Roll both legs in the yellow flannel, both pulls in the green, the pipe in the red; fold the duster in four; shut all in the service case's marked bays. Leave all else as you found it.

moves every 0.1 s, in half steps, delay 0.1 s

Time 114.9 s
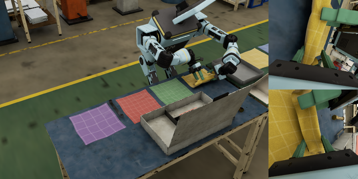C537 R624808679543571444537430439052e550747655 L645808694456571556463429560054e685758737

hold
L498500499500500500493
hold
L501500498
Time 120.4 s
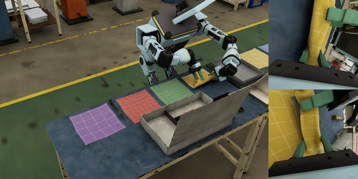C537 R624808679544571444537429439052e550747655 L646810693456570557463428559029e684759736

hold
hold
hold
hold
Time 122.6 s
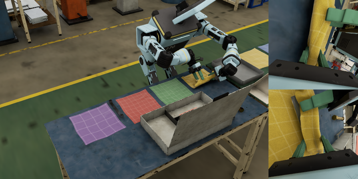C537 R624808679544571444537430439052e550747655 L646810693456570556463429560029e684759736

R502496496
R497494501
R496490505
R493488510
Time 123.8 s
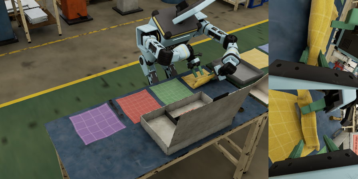C537 R622799683543573447538432437068e549741655 L645810693458575552461434564028e687757738

R502490496518500513500 L501504503479500488500
R502492496522500514500 L501504503477500488500
R503492499526500516500 L501504503476500485500
R502492496528500517500 L501506503474500484500
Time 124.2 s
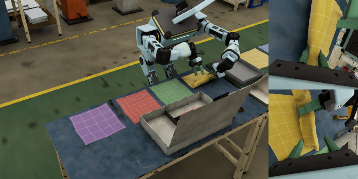C537 R622797683535584459544446428071e546739655 L645809694466585539456448574028e692754743

R502492496528500517500 L501506503474500484500e522478520
R501492498529500517500 L501506503472498483500
R501494498529500517500 L501506503472498483500
R503494497529500517500 L501508503471500483500
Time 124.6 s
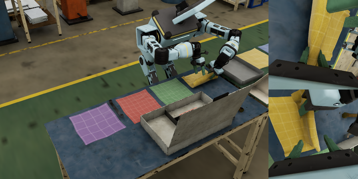C537 R622796683525594476549466420071e544739654 L644810694475594524452466581028e696750747

R503496497528500517500 L501510503471500481500
R501498498526500516500e506506501 L501510503471500481500
R501502498524500515500 L501508503471500483500e511482516
R502502496524500515503 L503506503471500483500
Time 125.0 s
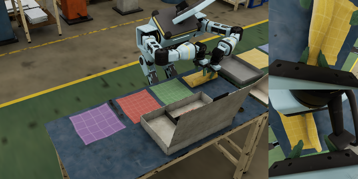C537 R622795682512599497552491415071e545741654 L644810695488599503449491585028e699747751

R502504496524500515500 L503504503471500483500
R501508498526500516500 L500502504472498483500
R503506497528500517500 L500502504472498483500
R502506496528500517500 L501504503473500482500
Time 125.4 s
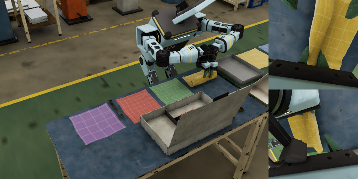C537 R623795682501599516552513415074e548744654 L644810695501598481449517584028e701744754

R502508496528500517500 L500504504473500482500
R502508496528500517500 L500502504472500483500e495500496
R503508497528500517500 L500504504474500484500
R504508495525500518500 L501504503476500485500
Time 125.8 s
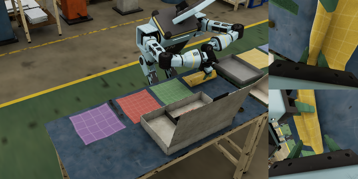C537 R623797681487591539548540422074e554750657 L643810696515590459453543577028e701743754

R502508495523500517500 L499502502478500486500
R502508496522500514500 L499502502477500488500
R502506496521500512500 L499502502479500488500
R502506496519500511500 L499502502481500489500
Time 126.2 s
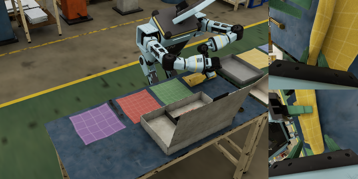C537 R624798680478582553543557430074e559754659 L643810697522581445458559570028e700746753

R503506497516500509500 L500502500484498491500e490510487
R503504499512500508503 L502502501486498492500
R501504498508500506500 L502502501492500494500
R499502497505500504500
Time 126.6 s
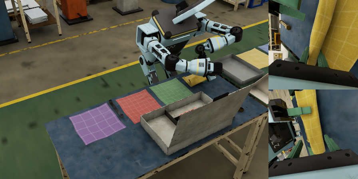C537 R624799680472573563538568438077e564757662 L643810697529571436463570561028e698748750

hold
hold
hold
hold
R498506504
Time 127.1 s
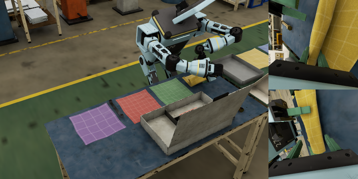C537 R624799680471571565537571440077e565758663 L643810697529570435464571561028e698748750

R497512507
R492516512e490504493
R492516514e490504493
R492514512e489508495
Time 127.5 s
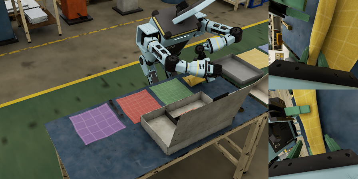C537 R623802682471571564537570440077e563759662 L643810697529570435464571561028e698749750

R495514511e491508496
R493514510
R493510510
R496508509
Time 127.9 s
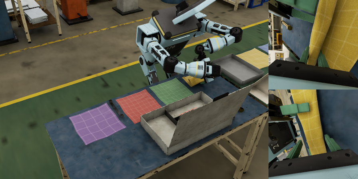C537 R621805684471571564537570439077e561761661 L643810697529570435464571561028e698749750

R496508509
R495506507
R497504503
hold
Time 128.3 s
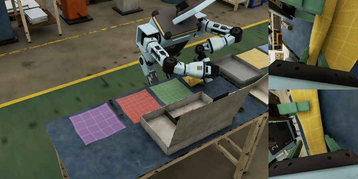C537 R620807686471571564537570439077e560762660 L643810697529570435464571561028e698749750

hold
R500500500500500500493
hold
R500502500
hold
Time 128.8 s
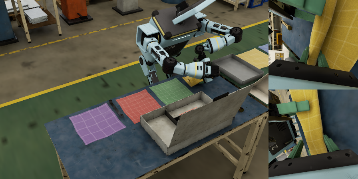C537 R620807686471571564537570439070e560762660 L643810697529570435464571561028e698749750

R500500500502500501494
R500502500
R502502501500500500495
R500502500
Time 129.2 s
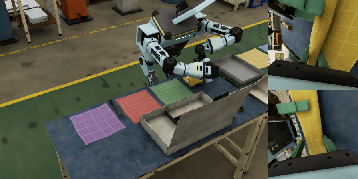C537 R620807686471570565537571440064e560762660 L643810697529570435464571561028e698749750

R500502500500500500493
R500504500
hold
R500502500
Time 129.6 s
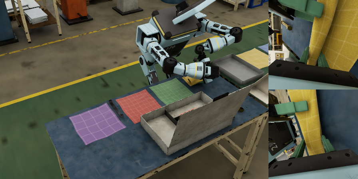C537 R620808685471571565537571439054e560762661 L643810698529571435464571561028e698749750

R500502500500500500490
R499502502500500500490
R499504502500500500490
hold
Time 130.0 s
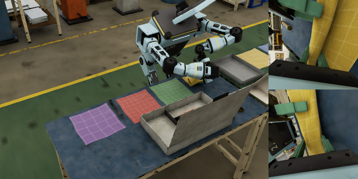C537 R620808685471571565536571439053e560762661 L643810698529571435464571561028e698748750

hold
L502498496499498502510
L502496496499498502513
L501496498
L497494503
